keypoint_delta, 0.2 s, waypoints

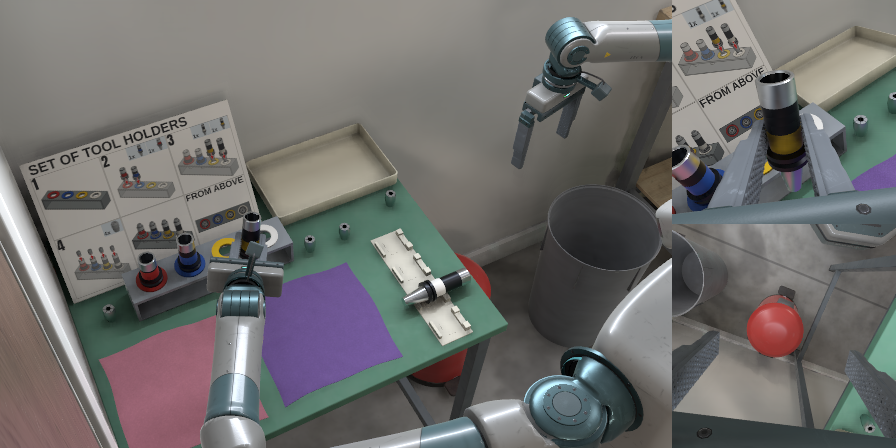R 429 1157 1177, 0 100 0, -77 0 -64, 128. L -152 1204 962, -3 42 91, 99 11 -2, 34. Base. Camera 1366, 1 77 64, 100 -1 0

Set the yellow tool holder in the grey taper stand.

R500500500 L469507489473462517493472507
